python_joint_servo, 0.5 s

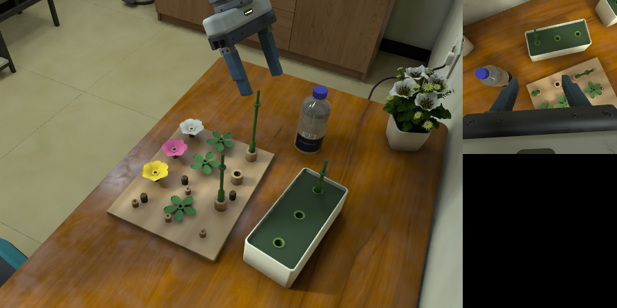R joints -57 46 78 140 -48 90, 527 525 227, 53 -6 -85, -13 -99 -1, 68. Torso joints 524. Camera 803 25 631, -38 58 -72, 81 58 4
arm.servo_j([-0.995, 0.809, 1.359, 2.448, -0.834, 1.566])
arm.gripper.move(0.068)
torso.move(0.524)

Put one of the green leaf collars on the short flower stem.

arm.servo_j([-1.122, 0.908, 1.430, 2.392, -0.870, 1.948])
